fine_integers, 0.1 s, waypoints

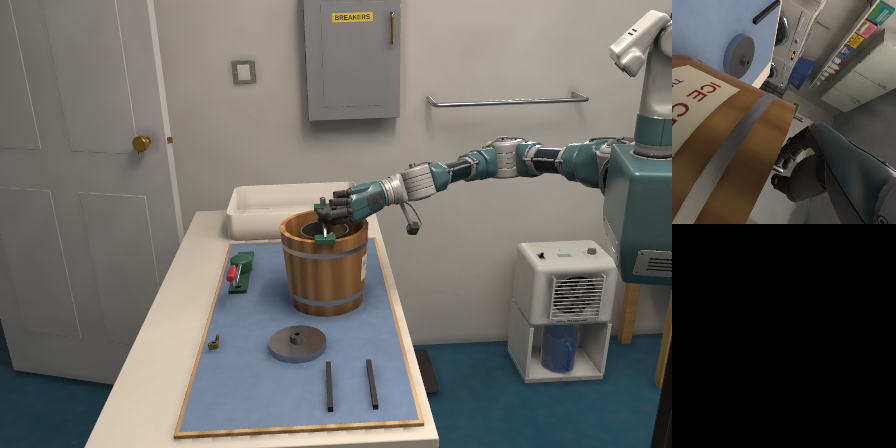R 693 -85 229, 97 -14 -21, 14 99 0, 11, tips 16 31 125, 24 56 126, 6 57 125, -10 43 56, -22 42 51. Base. Camera 364 1187 729, 22 -90 -37, -97 -22 -3
69295,-8524,22915,1230,17784,-1033,1099,1558,3092,12469,2380,5642,12631,644,5740,12516,-1008,4316,5567,-2208,4205,5059,0,0,0

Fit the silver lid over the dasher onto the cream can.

69300,-8589,24596,1460,20878,-930,5387,1554,1000,12426,2395,8095,12517,645,8103,12511,-995,4093,6255,-2115,3992,5699,44,-38,-4
